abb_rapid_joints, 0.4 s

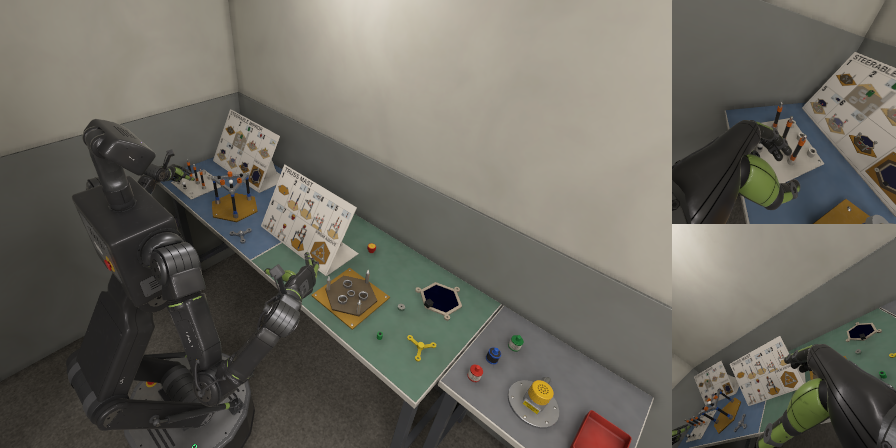R joints -14 39 73 122 -66 91 -132, 276 -380 377, 23 92 -31, 97 -25 0, 96, tips 15 -12 123, 21 106 124, 4 106 125, -13 107 122, -28 104 102. L joints -5 29 34 105 19 -60 77, 453 569 134, 75 -16 -65, -16 -99 5, 35, tips 16 -22 124, 24 -71 125, 6 -72 125, -10 -40 66, -22 -40 59. Torso joints 440. Base. Camera -196 -995 1141, 57 54 -63, 71 -70 4
T_ROB_R: MoveAbsJ [-14.3,39.0,72.6,122.1,-66.5,90.8,-132.4], vmax, fine, tool0;
T_ROB_R: g_MoveTo 96.0;
T_ROB_R: Set_thumb [15.0,-12.1,123.0];
T_ROB_R: Set_index [21.1,105.7,124.2];
T_ROB_R: Set_middle [4.0,106.3,125.3];
T_ROB_R: Set_ring [-12.5,106.7,121.6];
T_ROB_R: Set_little [-28.1,104.4,102.2];
T_ROB_L: MoveAbsJ [-4.7,29.2,34.4,105.3,18.7,-59.7,77.3], vmax, fine, tool0;
T_ROB_L: g_MoveTo 34.7;
T_ROB_L: Set_thumb [15.6,-22.0,124.3];
T_ROB_L: Set_index [24.2,-71.5,125.5];
T_ROB_L: Set_middle [5.8,-71.9,124.8];
T_ROB_L: Set_ring [-9.7,-40.2,65.8];
T_ROB_L: Set_little [-21.7,-39.5,59.4];
Set_torso [440.3];
Set_base [0.0,0.0,0.0];

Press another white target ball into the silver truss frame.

T_ROB_R: MoveAbsJ [-14.3,39.0,72.6,122.1,-66.4,90.8,-132.4], vmax, fine, tool0;
T_ROB_R: Set_thumb [14.9,-12.0,123.1];
T_ROB_R: Set_index [21.1,105.6,124.2];
T_ROB_R: Set_ring [-12.6,106.7,121.6];
T_ROB_L: MoveAbsJ [-1.8,25.4,38.1,93.3,5.0,-50.2,83.0], vmax, fine, tool0;
T_ROB_L: g_MoveTo 34.6;
T_ROB_L: Set_thumb [15.6,-21.6,124.4];
T_ROB_L: Set_index [24.0,-70.8,125.3];
T_ROB_L: Set_middle [5.8,-71.8,124.8];
T_ROB_L: Set_ring [-9.7,-40.2,66.0];
T_ROB_L: Set_little [-21.3,-39.5,58.7];
Set_base [0.0,-0.2,0.0];
